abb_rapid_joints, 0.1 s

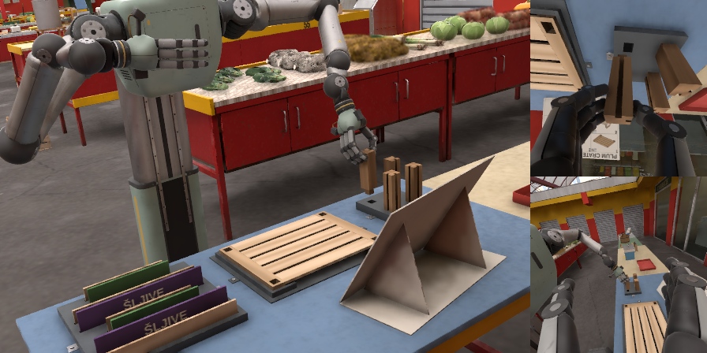R joints 22 47 12 129 -68 38 168, 407 -125 559, 4 100 -8, 100 -4 -8, 126, tips 0 -75 145, 23 74 147, 0 74 147, -23 74 147. L joints 27 92 -65 125 -24 -30 11, 441 408 161, 53 -3 -85, 6 100 0, 30, tips 0 25 145, 23 -22 146, 0 -23 147, -23 -22 147. Torso joints 910. Base. Camera 1643 -779 722, -78 53 -34, 59 80 -10
T_ROB_R: MoveAbsJ [21.7,46.9,12.3,129.2,-67.6,37.8,167.9], vmax, fine, tool0;
T_ROB_R: g_MoveTo 126.1;
T_ROB_R: Set_thumb [0.0,-75.3,145.1];
T_ROB_R: Set_index [23.0,73.6,146.7];
T_ROB_R: Set_middle [0.0,73.6,146.7];
T_ROB_R: Set_ring [-23.0,73.6,146.7];
T_ROB_L: MoveAbsJ [27.1,91.5,-64.5,125.2,-24.0,-29.6,10.8], vmax, fine, tool0;
T_ROB_L: g_MoveTo 29.8;
T_ROB_L: Set_thumb [0.0,24.7,144.6];
T_ROB_L: Set_index [23.0,-22.4,146.4];
T_ROB_L: Set_middle [0.0,-22.9,146.7];
T_ROB_L: Set_ring [-23.0,-22.0,146.7];
Set_torso [910.1];
Set_base [0.0,0.0,0.0];

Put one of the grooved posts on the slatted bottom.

T_ROB_R: MoveAbsJ [21.8,46.9,12.2,129.1,-67.7,37.8,167.8], vmax, fine, tool0;
T_ROB_L: MoveAbsJ [29.6,84.2,-61.6,126.9,-32.6,-35.8,15.6], vmax, fine, tool0;
T_ROB_L: g_MoveTo 14.7;
T_ROB_L: Set_thumb [0.0,0.6,134.5];
T_ROB_L: Set_index [23.0,-8.9,141.9];
T_ROB_L: Set_middle [0.0,-8.9,142.2];
T_ROB_L: Set_ring [-23.0,-9.5,142.2];
Set_base [0.0,0.1,0.0];
